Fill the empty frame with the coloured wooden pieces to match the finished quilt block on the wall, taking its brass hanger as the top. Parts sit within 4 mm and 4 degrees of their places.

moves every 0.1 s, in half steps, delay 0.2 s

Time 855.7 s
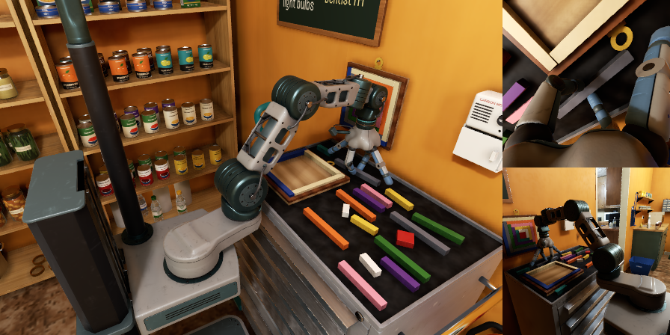C532 R588645477500600500582500557015t500483657i620500641m500517658r379500641e527568440

hold
R500480500
R496460501500498500500
R481454503501484497500
R458462509501466497500
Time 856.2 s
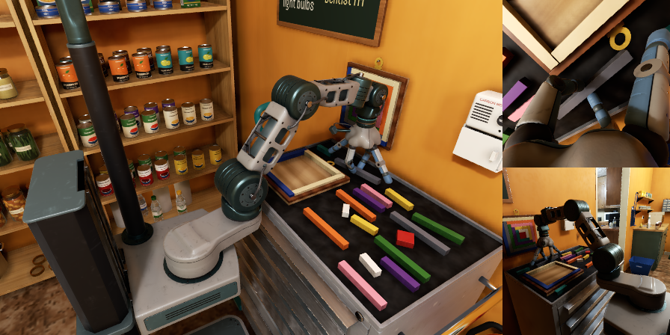C532 R588641477500600500582500557015t500483657i620500642m500516658r380500642e526567440

R427474517502444496500
R403486521504426495500
R392494521506416494500
R390498522507414496500
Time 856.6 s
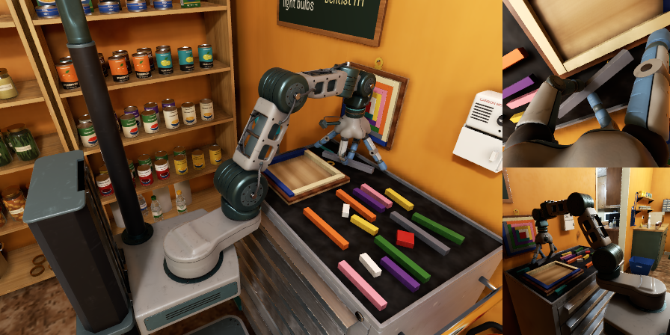C532 R574636480503600503555496584015t500483657i620500642m500516658r380500642e514560437

R393500523506414498500
R393500523506414498500
R390502522506416501500
R390502522507424503500
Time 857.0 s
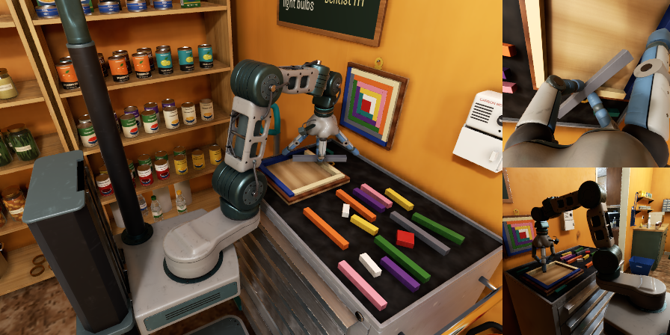C532 R551635485503600509493491599015t500483657i620500642m500516658r380500642e499554429

R414504519504446502500
R441504513503470501500e475498495
R468504507501488502500
hold
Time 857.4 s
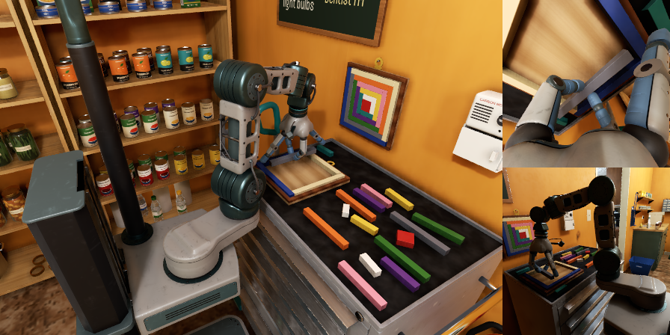C532 R532636489498599513454488588015t500483657i620500642m500516658r380500642e492553425

hold
hold
hold
hold
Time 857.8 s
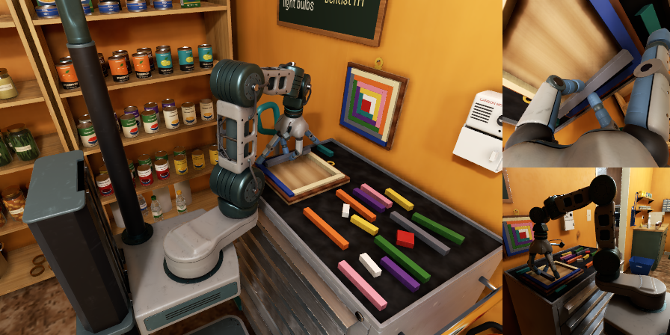C532 R530637489497599513453487587015t500483657i620500642m500516658r380500642e491553425

R502504503
R504508507499500503500
R503510505
R501508502
R496504498
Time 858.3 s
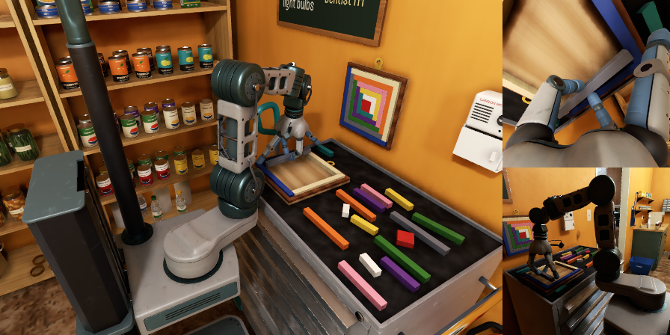C532 R531638490496599512453487587015t500483657i620500642m500516658r380500642e493553427

R493502497
hold
R499502498
R500512500498500501500
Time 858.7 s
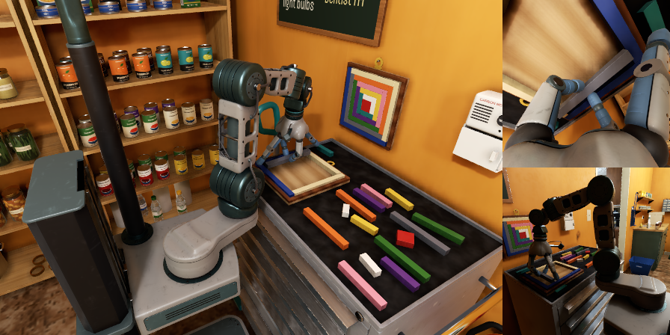C532 R530639490496599513453487587015t500483657i620500642m500516658r380500642e492553427

R502520499498500504500
R503518501498500504500
R502512499
R500506500
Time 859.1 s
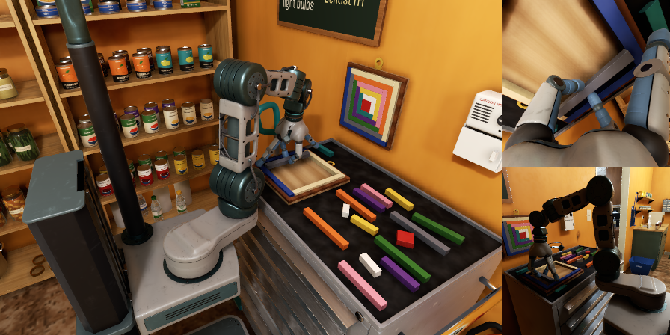C532 R530641490495599512453487587015t500483657i620500642m500516658r380500642e493553428

hold
R500500500
hold
Rm500497499r501500501
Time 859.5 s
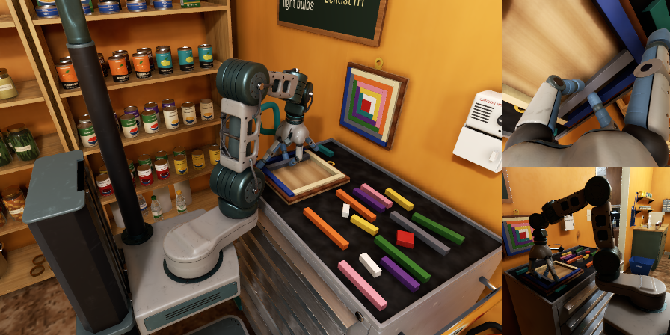C532 R531643490494599511453487587015t500483657i620500642m500516658r380500642e494553429

R500498500t500501500m500499500r501500500
R500494500t500499500m500501500
R500490500t500497500m500503500
R500488500500498500500t500494500m500505500
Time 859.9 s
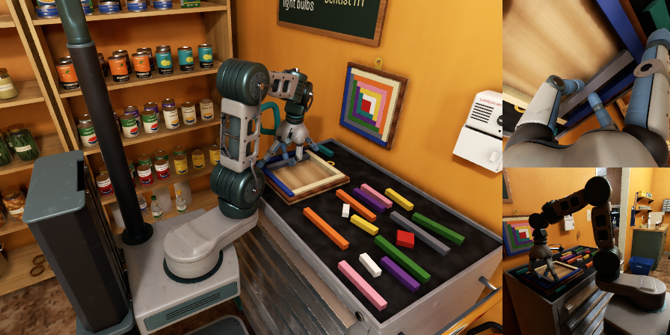C532 R530642490494599511453487587016t500482658i620500642m500517658r381500642e494553428

R498492504i502500498m500506500r497500498
R496496508i503500497r496500497
R490498518
R485500524i503500497r497500497
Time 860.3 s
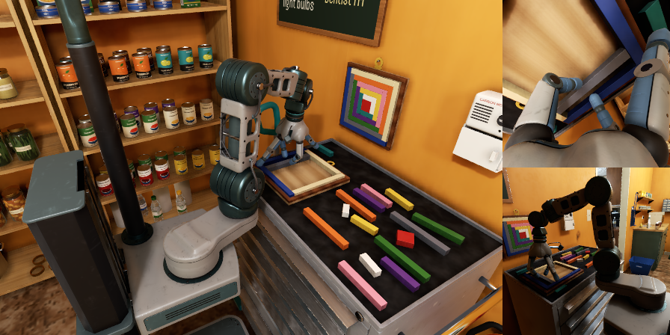C532 R530641491494599511452487587027t500477658i621500641m500523658r379500641e494553429

R484502527
R485502524m500500499
R491502515
hold
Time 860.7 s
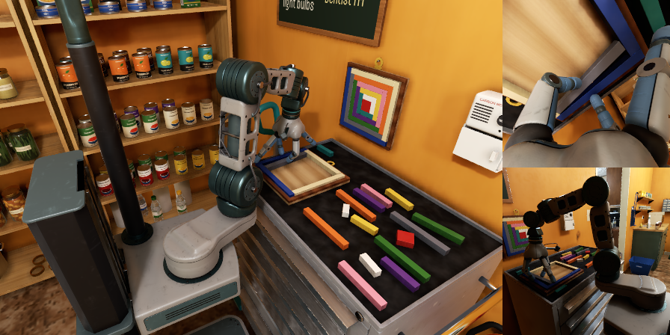C532 R527641496494599511453488587030t500475658i624500638m500524658r376500638e494554432

R498502504t500503499
hold
R500502500t500504498
R506500487
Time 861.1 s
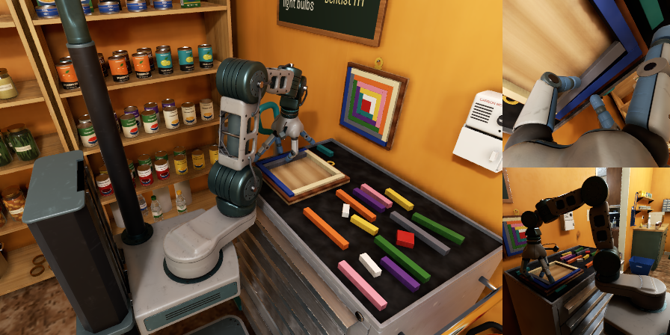C532 R527640497494599511452488587029t500476658i624500638m500523657r376500638e493554432

R508498476t500502499
R494498473t500500501
R477500477t500499501
R467500479
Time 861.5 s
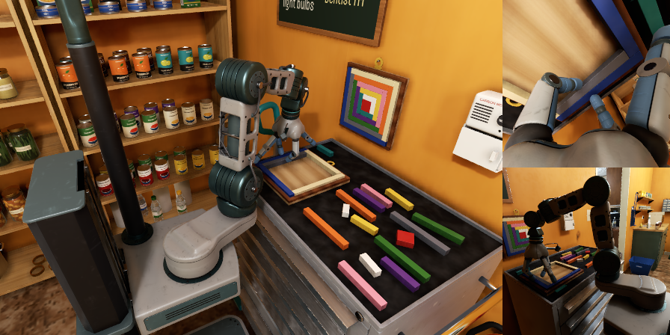C532 R527640493494599511452487587027t500478657i624500638m500523657r376500638e493553429

R465500480t500499500
R468500485
R473500492
R480502506
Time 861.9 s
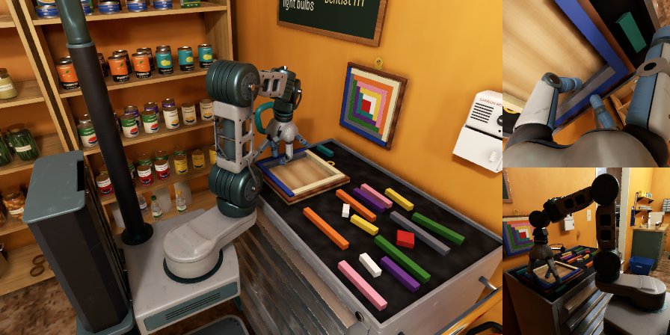C532 R520640489494599511452487587028t500477657i624500638m500523657r376500638e488553424

R485502517
R491500515
R496500508
hold
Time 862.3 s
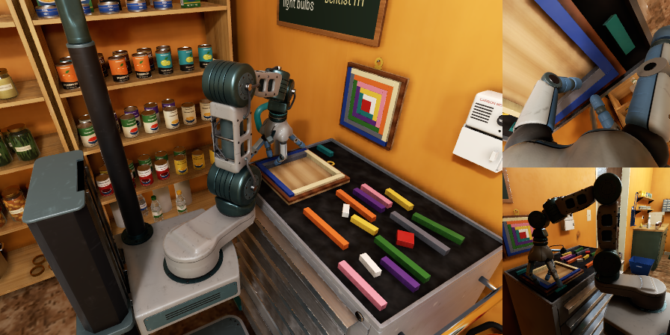C532 R516641491494599511452487587029t500476657i624500638m500523657r376500638e487553425

hold
R500500500t500501500
Rm500497500
R503496493t500506498i499500501m500492497r501500501
R508490487i498500502m500493497r502500502
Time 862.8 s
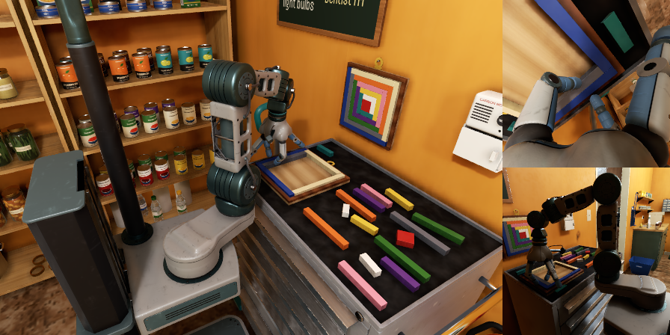C532 R516641491494599511452487587028t500476658i624500638m500523657r376500638e487553425

R517482479500506500500t500506498i497500503m500494497r503500503
R529476471500514500500i497500503m500495498r503500503
R554480448497528499500t500499502i502500498m500503503r498500498
R582486424494542499500t500503499i501500499m500496499r499500499
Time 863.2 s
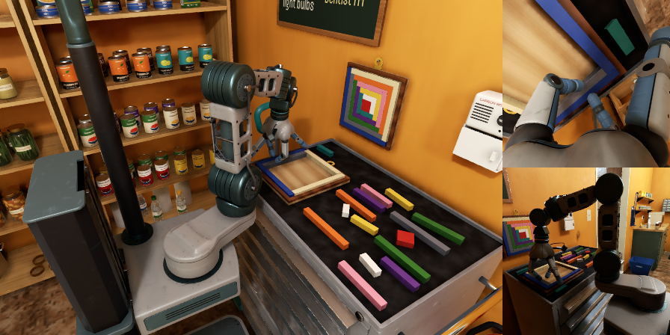C532 R520637487495599511456487589014t500482655i621500641m500515654r379500641e486553422

R596494410493550497500t500497501i503500497m500505502r497500497
R600498408492552498500t500498501m500504502
R600500408493552500500
R601500407493550500500
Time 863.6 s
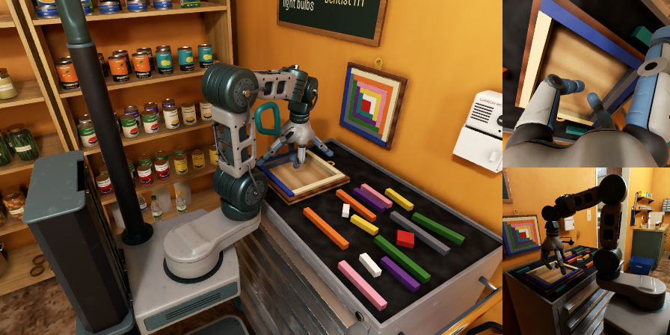C532 R539635469499600508489492599018t500481657i623500639m500518656r376500638e488553416

R601500407493550500500
R601500409493552500500
R601500409493552500500
R600500408491550501500
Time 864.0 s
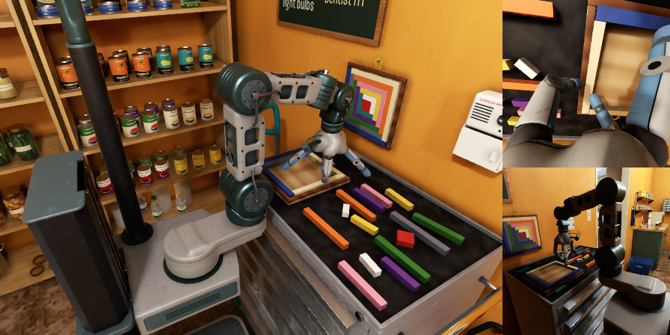C532 R560635449500600504527496596021t500480658i624500638m500520657r376500638e498553415

R600500408492550503500
R601502409494552502500
R602502408494552502500
R601502409494550502500
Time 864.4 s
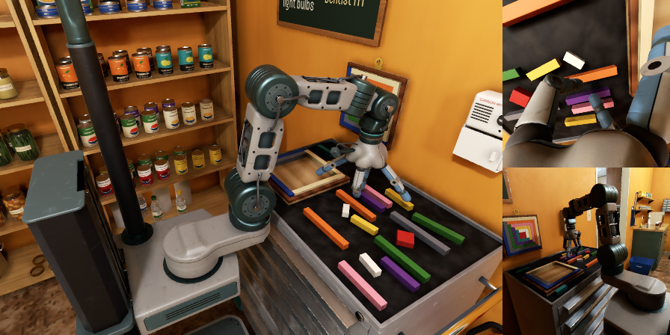C532 R579635432498600499557501582021t500480658i624500638m500520657r376500638e509554414

R599508411495546503500
R594516417497542502500
R571524436498528501500
R544526461497514499500
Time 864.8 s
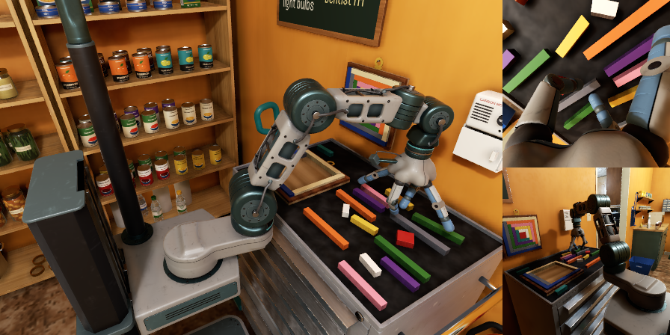C532 R602637410494600497584507554021t500480658i624500638m500520657r376500638e534564407

R519516485
hold
hold
R498500501
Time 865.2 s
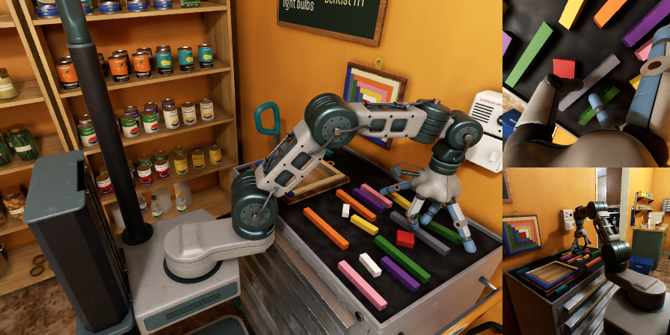C532 R608641404493600496587507548021t500480658i624500638m500520657r376500638e541568405

hold
R500506500
R498512501
R498516501
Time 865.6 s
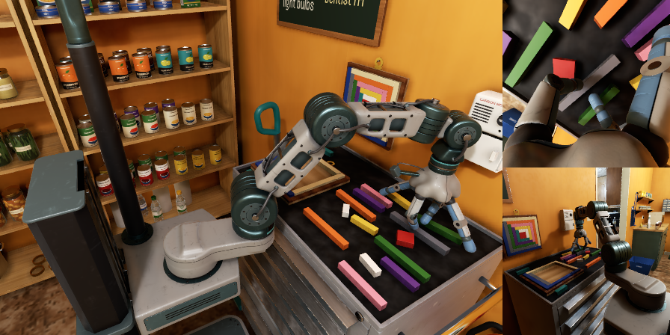C532 R608641404494600496587507549021t500480658i624500638m500520657r376500638e540568405

R498516501
R499514498
R499514498502500499500
hold
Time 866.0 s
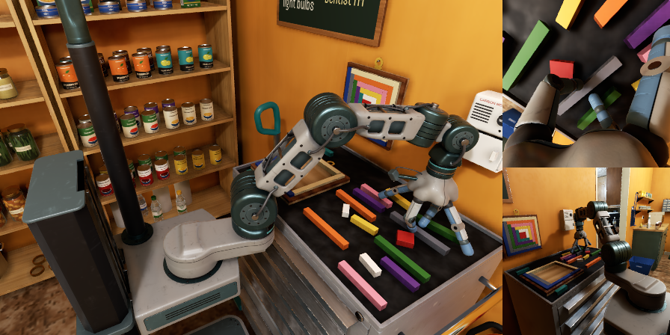C532 R607644405494600496587507549021t500480658i624500638m500520657r376500638e540568405

hold
hold
R497500499t500501499m500498499
R496500498t500502499i497500503m500497499r504500503
Rt500501500i500500501m500499500r500500501
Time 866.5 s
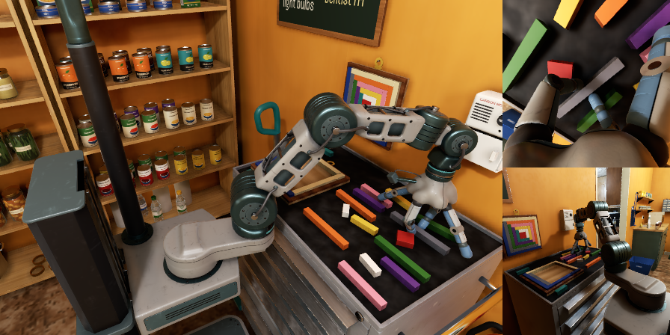C532 R607645404494600497587506549021t500480657i624500638m500520657r376500638e540568405

Rt500501500i497500503m500498499r503500502
Rt500501500i497500502m500498499r503500503
Rr506500505
Ri497500502
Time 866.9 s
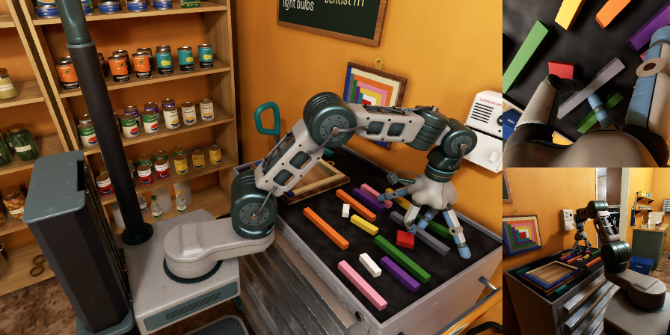C532 R607645404494600497587506549017t500482657i621500640m500518656r379500640e540567405

Ri496500504r504500503
Ri497500503r503500502
Ri496500503
Ri499500500
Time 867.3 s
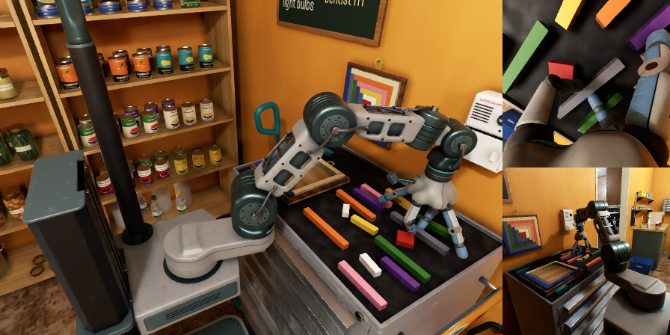C532 R607645404494600497587506549017t500482657i618500644m500517656r384500644e540567405

Ri501500499
Ri499500500
Ri499500501
Ri501500500m500499500r498500499
Rt500499500i506500496m500501501r494500495
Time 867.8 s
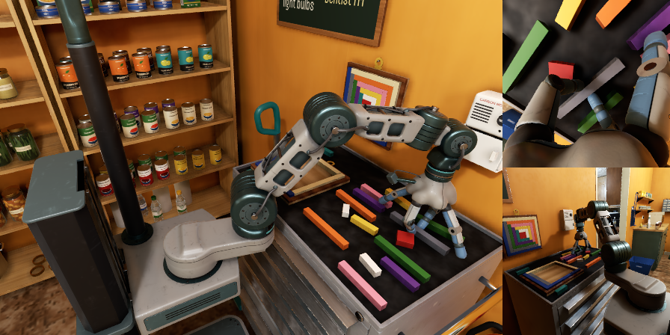C532 R607645404494600497587506549017t500482657i616500645m500517656r385500645e540567405

R500496500t500498500i508500493m500502501r492500493
R500490500m500502501r493500494
R500476500
R501466502
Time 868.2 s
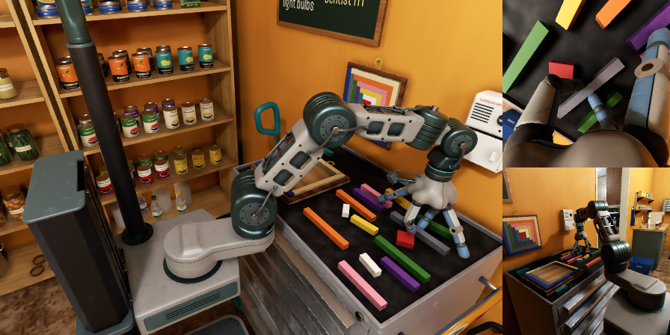C532 R607645404494600497587506549019t500480657i622500640m500519657r378500639e540567405

R501476502m500501500
R500492500
hold
hold
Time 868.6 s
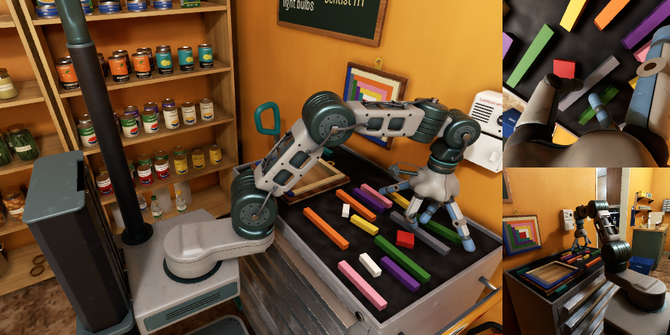C532 R607640404494600497587506549021t500480657i624500638m500520657r376500638e539567405

R500486500
R501476502
R503482501
R503498501498500501500
R504516499
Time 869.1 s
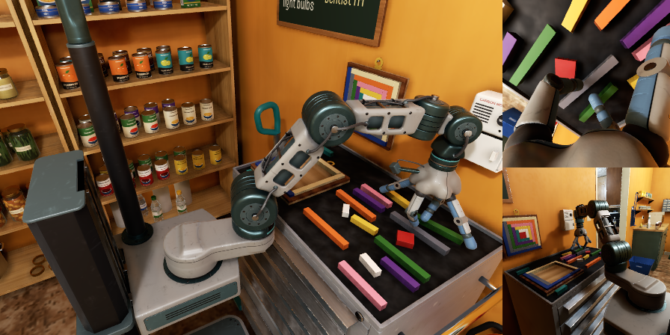C532 R607637404494600497587506549021t500480657i624500638m500520657r376500638e539567405

R503526501
R500520500
hold
hold
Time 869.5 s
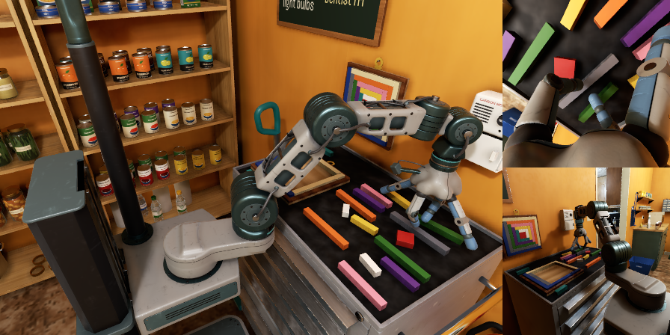C532 R608640404494600496587507549021t500480657i624500638m500520657r376500638e540568405

R500510500
R498520501
R498524501
R500520500
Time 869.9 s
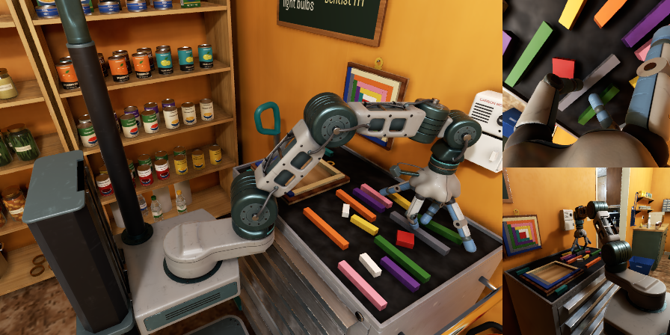C532 R608641404494600496587507549021t500480657i624500638m500520657r376500638e540568405

R499512498
hold
R500500500
hold
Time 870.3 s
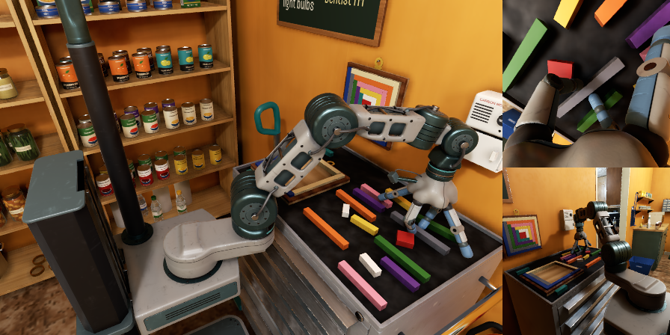C532 R608646404494600496587507549021t500480657i624500638m500520657r376500638e541568405

hold
hold
R499498498t500504500m500495500
R498500497
R496500498t500504500
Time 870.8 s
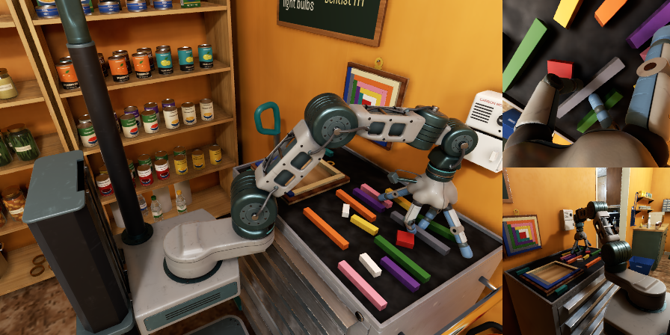C532 R608646404494600496587507549021t500480657i624500638m500520657r376500638e541568405

R496500498t500501499m500497498r501500501
Ri498500502r504500504
Ri497500503r506500505
Rt500502500i496500503m500496499
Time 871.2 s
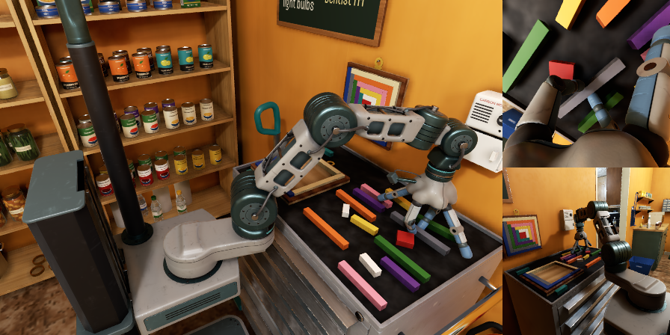C532 R607645404494600496587507549015t500483657i624500638m500517658r376500638e540567405

hold
R500496500i497500502r504500503
R500482500t500503499i495500504
R497464502
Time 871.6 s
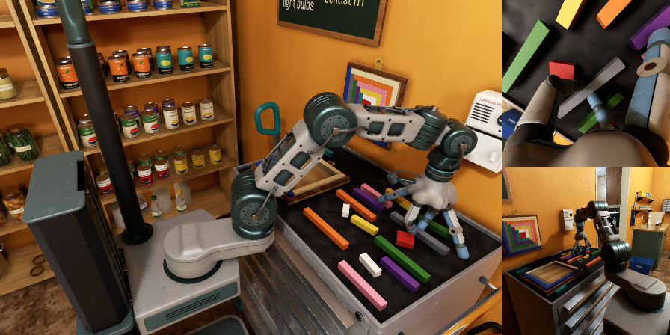C532 R607645404494600496587507549015t500482657i620500642m500516658r382500643e540567405

R485456510
R471458524
R440472547501500502500e448470530
R414484566501500504500
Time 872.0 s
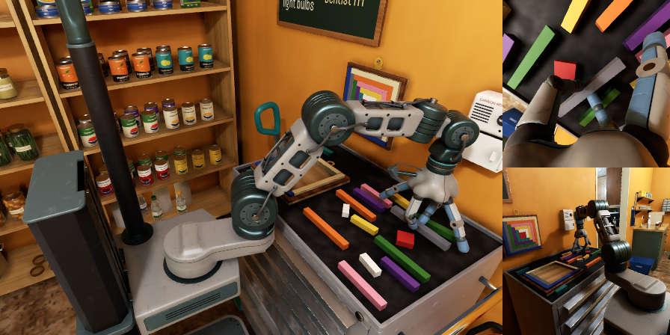C532 R605638405494600496587507549015t500483657i615500645m500517658r384500645e536565406

R400492578
R398498577499500503500
R398500577501500504500
R397500580
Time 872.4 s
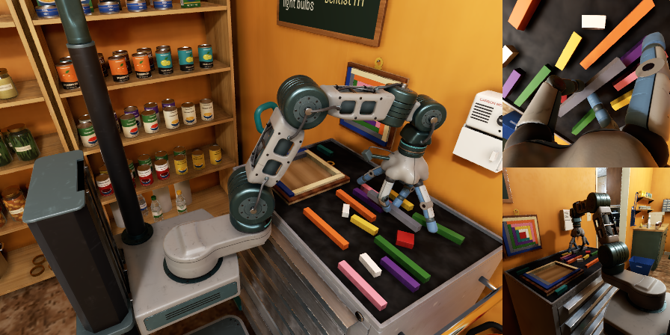C532 R587635419493600497587508549015t500483657i615500646m500517658r385500645e519557414

R399500579501500504500
R398500577
R398498577501502504500
R399498579501502504500
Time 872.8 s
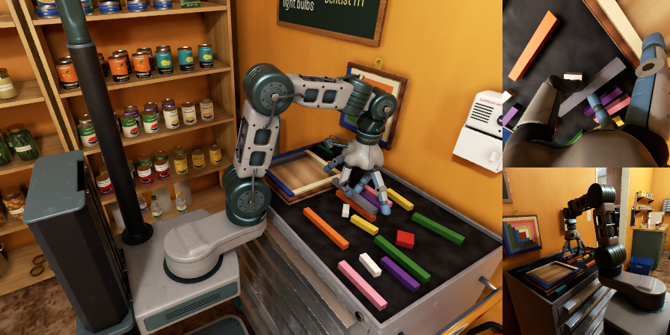C532 R565635436491600497587509549015t500483657i615500646m500517658r385500645e501554420

R399500579
R399500579501500504500
R399500576501500504500
R406502572501500504500
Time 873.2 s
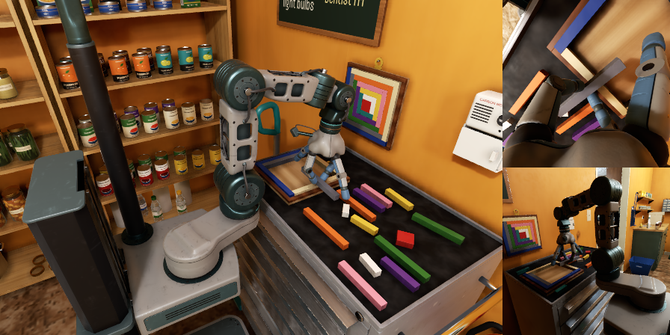C532 R544635453490599497587511548015t500483657i615500646m500517658r385500645e487553423

R428506555
R455506537
R481504518
hold
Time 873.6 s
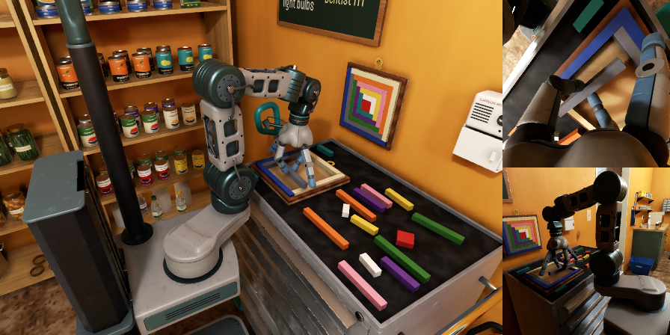C532 R526636467488599496587512548015t500483657i615500646m500517658r385500645e479553426

R500500500
hold
hold
R501504504497500499500
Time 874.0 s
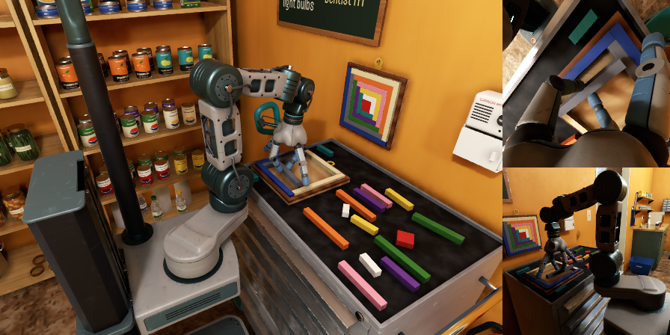C532 R524636468487599497587513548015t500483657i615500646m500517658r385500645e479553426

R500510507496498498500
R499512506
R500510500
R502506496
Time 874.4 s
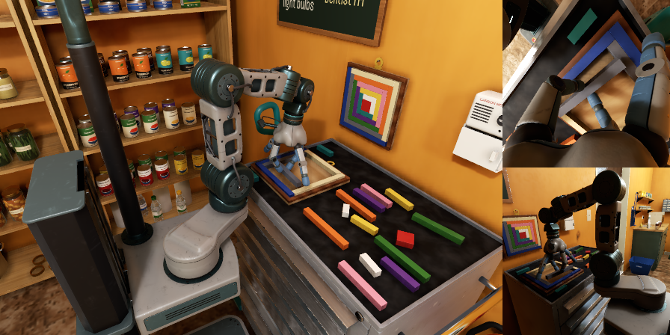C532 R524638469488599495587513548015t500483657i615500646m500517658r385500645e480553427

R504502495
R502500496
R501502497
R500512500497500499500
